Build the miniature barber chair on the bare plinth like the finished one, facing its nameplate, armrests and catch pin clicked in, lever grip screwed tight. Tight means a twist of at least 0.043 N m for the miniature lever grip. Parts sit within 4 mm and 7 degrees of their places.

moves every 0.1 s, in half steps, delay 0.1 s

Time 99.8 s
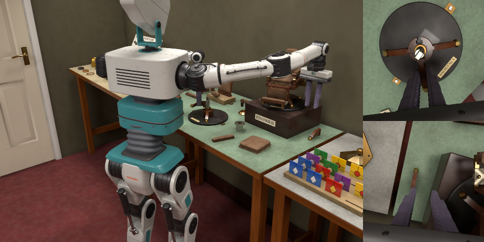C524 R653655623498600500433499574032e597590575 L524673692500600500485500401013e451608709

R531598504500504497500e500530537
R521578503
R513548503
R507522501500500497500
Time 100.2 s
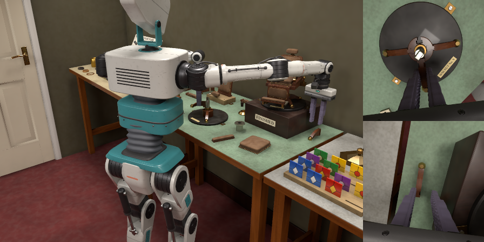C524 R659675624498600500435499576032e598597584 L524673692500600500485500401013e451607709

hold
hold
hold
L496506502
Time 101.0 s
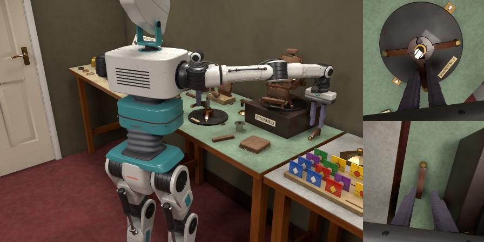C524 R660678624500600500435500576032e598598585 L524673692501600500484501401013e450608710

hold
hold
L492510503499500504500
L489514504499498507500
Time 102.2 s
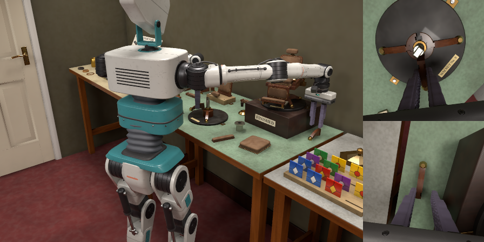C524 R660678624500600500435500576032e598598585 L522677693499600500485500401014e449609710

hold
L498500499
hold
hold
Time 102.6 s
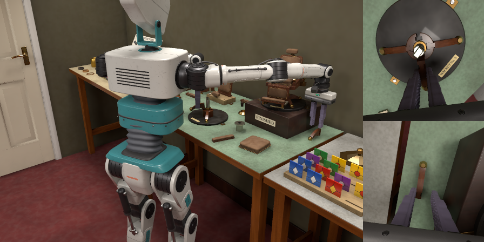C524 R660678624500600500435500576032e598598585 L522677693499600500485500401013e449609710

L500484500499500502500
L500472500
L501480498
L500494500
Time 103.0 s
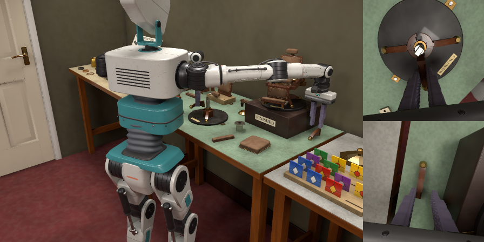C524 R660678624500600500435500576032e598598585 L522673693498600500485499401013e450608710

hold
hold
L500486500
L500470500
L500454500
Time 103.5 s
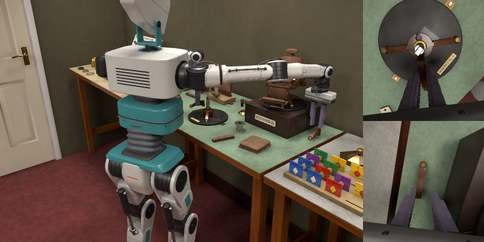C524 R660678624500600500435500576032e598598585 L522672693498600500485499401013e450607710

L500446500
L500440500
L501440498500500503500
L503458500502500510500
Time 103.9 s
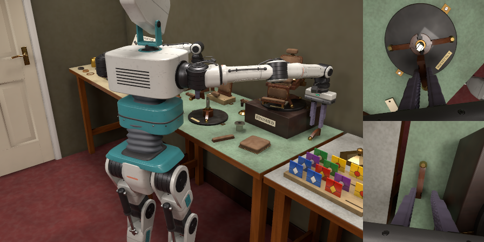C524 R660678624500600500435500576032e598598585 L522660693498600500485499401013e450602710

L504488498504500517500
L503530500
L502562501502500504500e505522497
L499570502
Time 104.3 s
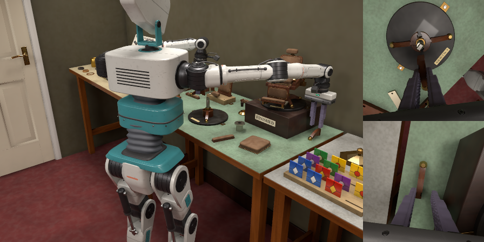C524 R660678624500600500435500576032e598598585 L523658692490599502485500401013e456599707

L500560500
L500546500
L500532500
L500516500
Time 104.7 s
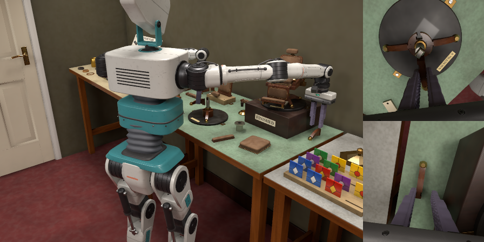C524 R660678624500600500435500576032e598598585 L523671693490599502485500401013e456605707

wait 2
L500500500
hold
L500504500
L498508499500502500500
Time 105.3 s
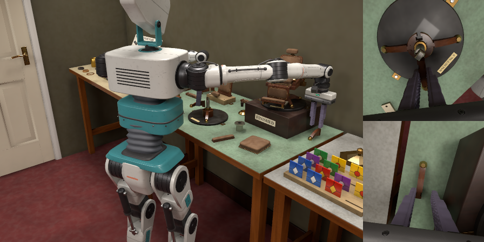C524 R660678624500600500435500576032e598598585 L523673693490599502485500401013e456606707

L498512499
L500512500
L500510500
L500510500
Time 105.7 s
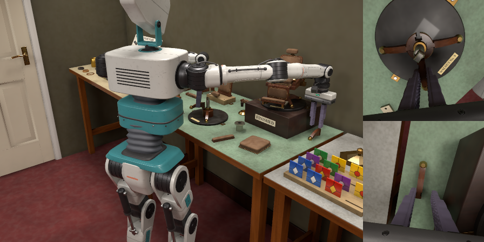C524 R660678624500600500435500576032e598598585 L522675693490599502484500401013e456607706

L500510500
L500510500
L500510500
L500510500
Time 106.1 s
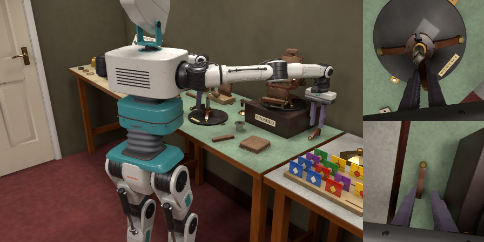C524 R660678624500600500435500576032e598598585 L523678693490599502484500401013e455609706

L500510500
L500510500
L500512500
L500512500
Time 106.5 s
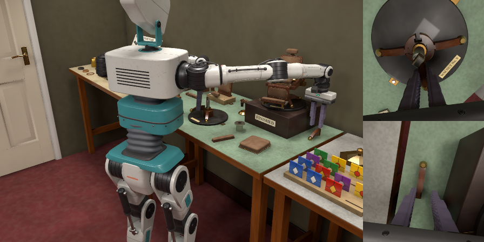C524 R660678624500600500435500576032e598598585 L523680693490599502484500401013e456610706

L500510500
L500510500
L500510500
L499510502
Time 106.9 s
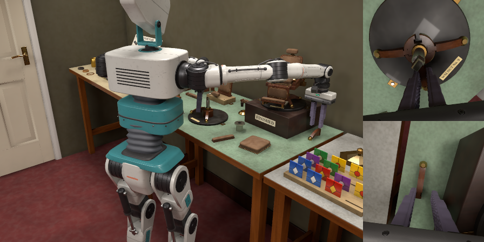C524 R660678624500600500435500576032e598598585 L523682693490599502484500401013e456611706

L499510502
L497512500
L497514500
L499518502
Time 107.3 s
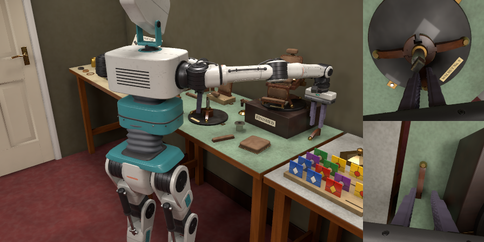C524 R660678624500600500435500576032e598598585 L523683692490600502484500401013e456612706

hold
L499498502
L499494502500500500500
hold
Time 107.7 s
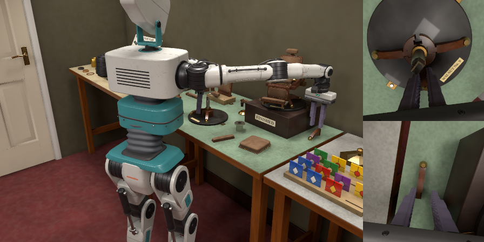C524 R660678624500600500435500576032e598598585 L523684693490599502484500401013e456612706

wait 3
L499502502
L497504500
L497508500
L497512500
L497514500
hold
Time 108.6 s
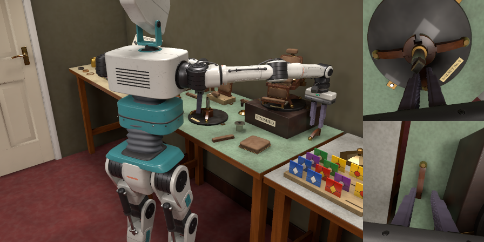C524 R660678624500600500435500576032e598598585 L523684692490599502484500401013e456612706

hold
L497506500
L497498500
L497484500
L497470500
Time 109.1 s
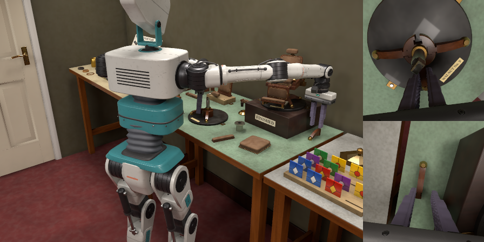C524 R660678624500600500435500576032e598598585 L523684692490599502484500401013e456612706

L499464502
L499466502
L500472500
L500480500500502500500
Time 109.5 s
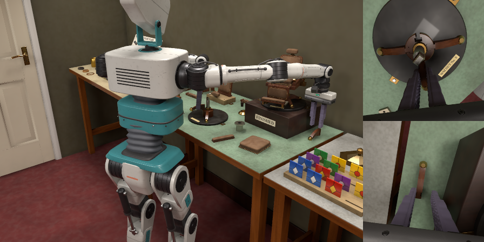C524 R660678624500600500435500576032e598598585 L523677693490599501484500401013e455609706

hold
hold
hold
L501492498498498499500
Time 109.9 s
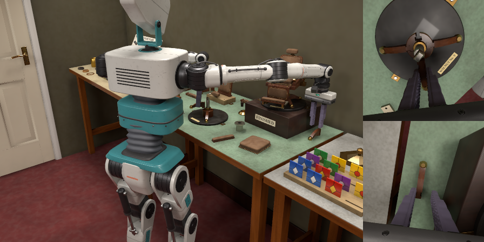C524 R660678624500600500435500576032e598598585 L522675693490599502483500401013e455608706

L501486498500496497500
L500490500
hold
hold
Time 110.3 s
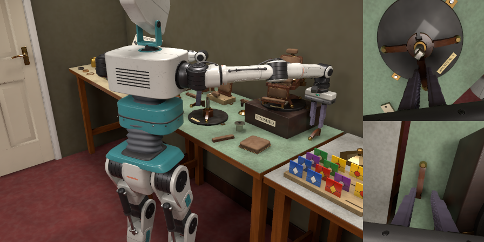C524 R660678624500600500435500576032e598598585 L523673693491600501485500401013e455607707

hold
L500504500
L500508500500502500500
L500510500
L500510500
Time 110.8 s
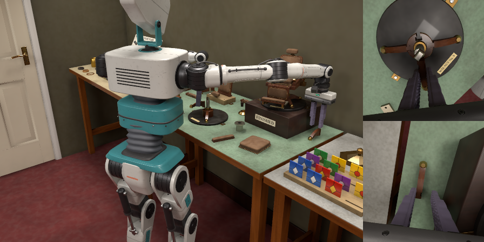C524 R660678624500600500435500576032e598598585 L523674693491600501484500401013e455608707

L500510500
L500512500
L501512498
L501510498
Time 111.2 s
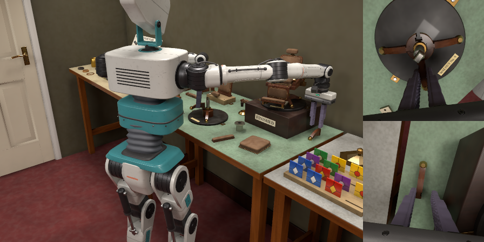C524 R660678624500600500435500576032e598598585 L523676693491600501484500401013e455609707

L500508500
L500510500
L500510500
L500510500
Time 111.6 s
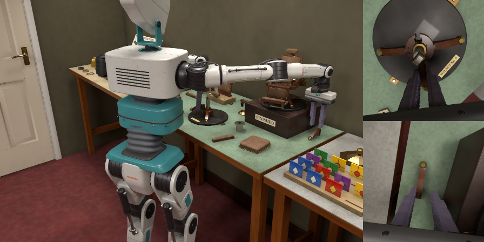C524 R660678624500600500435500576032e598598585 L523679692491600501484500401013e455610706

L500510500
L500510500
L500510500
L500510500
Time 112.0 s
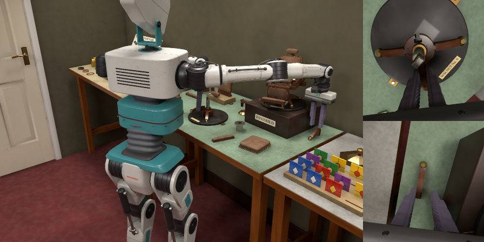C524 R660678624500600500435500576032e598598585 L523681692491600501484500401013e455611706

L500510500
L500510500
L500510500
L500512500e500498500
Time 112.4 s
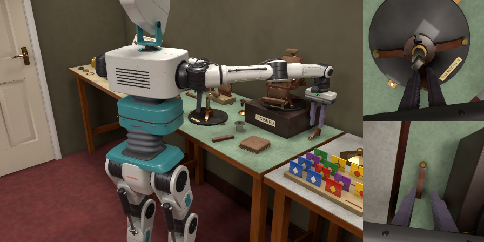C524 R660678624500600500435500576032e598598585 L523682692491600501484500401013e455613706

L500518500
L500500500
hold
hold
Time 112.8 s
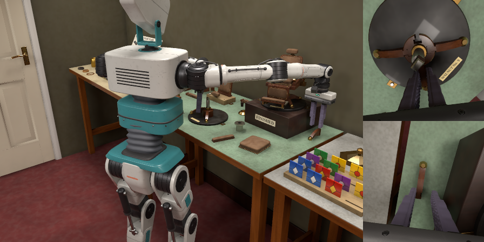C524 R660678624500600500435500576032e597598585 L523682692491600501484500401013e455612706

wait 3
L500500500
L499504502
L499508502
L499512502
L499516502
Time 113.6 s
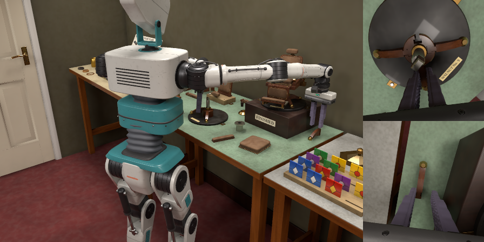C524 R660678624500600500435500576032e598598585 L523683692491600501484500401013e455612706

L499518502
L502502501
hold
L500500500
L500498500
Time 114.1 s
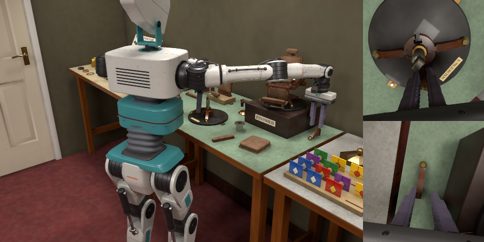C524 R660678624500600500435500576032e598598585 L523683692491600501484500401013e455612706

hold
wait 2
L500492500
L500484500
L500478500
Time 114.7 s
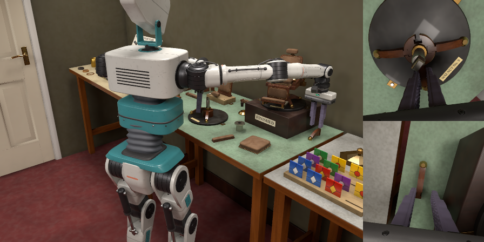C524 R660678624500600500435500576032e598598585 L523682692491600501484500401013e455612706

L500474500
L500470500
L500470500
L500476500
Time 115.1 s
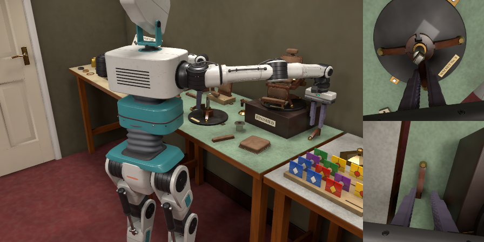C524 R660678624500600500435500576032e598598585 L523677693491600501484500401013e455609707

L500482500
L500490500
hold
hold
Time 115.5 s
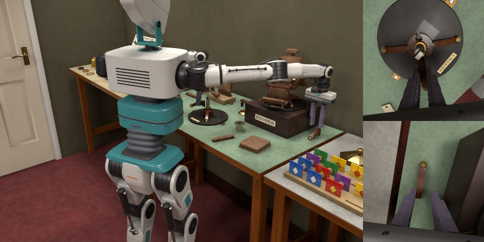C524 R660678624500600500435500576032e598598585 L523672693491600501484500401013e455607707

hold
L500506500
L498510499
L498510499
L500510500
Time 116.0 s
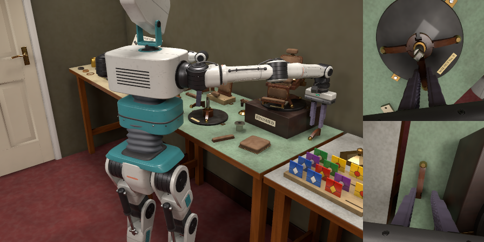C524 R660678624500600500435500576032e598598585 L523674692491600501484500401013e455608707

L499512502
L500512500
L500510500
L500510500
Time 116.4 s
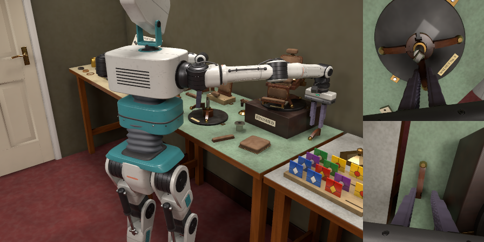C524 R660678624500600500435500576032e598598585 L523676692491600501484500401013e455609707

L500510500
L500510500
L500510500
L500512500
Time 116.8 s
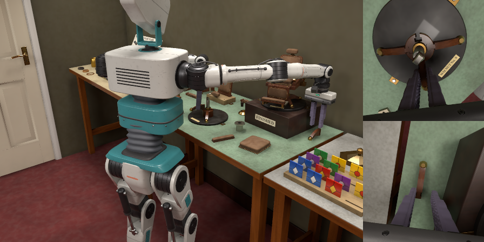C524 R660678624500600500435500576032e598598585 L523678692491600501484500401013e455610707

L500512500
L500510500
L500510500
L500510500
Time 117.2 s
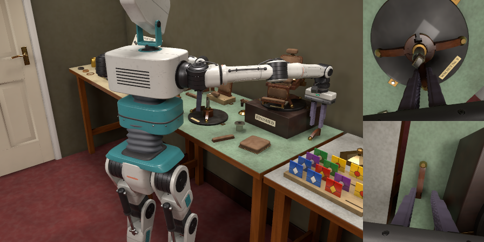C524 R660678624500600500435500576032e598598585 L523681692491600501484500401013e455612706

L500510500
L500512500
L497512500
L497514500
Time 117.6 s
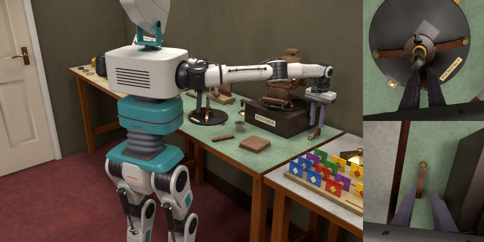C524 R660678624500600500435500576032e598598585 L523682692491600501484500401013e455613706

L497520500
L500500500
hold
hold
hold
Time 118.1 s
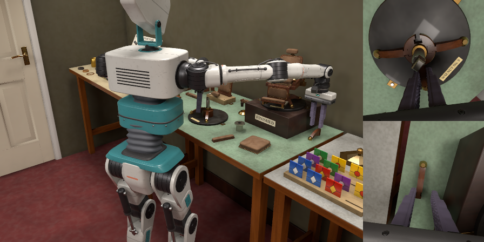C524 R660678624500600500435500576032e598598585 L523683692491600501484500401013e455613706

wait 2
L499502502
L499506502
L499510502
L499512502
